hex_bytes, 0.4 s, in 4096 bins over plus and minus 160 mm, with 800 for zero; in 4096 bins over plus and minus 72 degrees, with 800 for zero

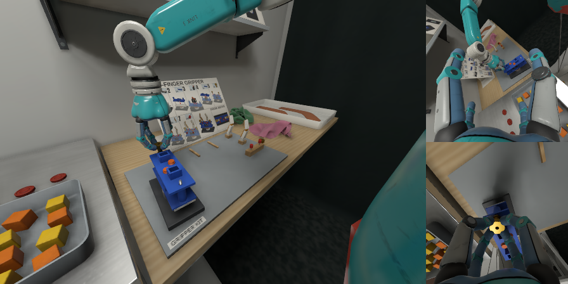R -143 180 328, 0 100 -1, 86 -1 -52, 18, tips 0 -15 122, 16 0 122, 0 16 122, -15 0 122. L -298 -84 101, 66 46 60, 67 0 -74, 126, tips 0 73 123, 73 0 123, 0 -73 123, -73 0 123. Base. Head -42 28. Camera 1181, 0 47 88, 100 0 0

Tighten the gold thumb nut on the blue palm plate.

7FE7FB802800803D3FF9F8008008008008008007F37F97F3800800800800800800800800800000800800800800800800800800800800800800800800800800800
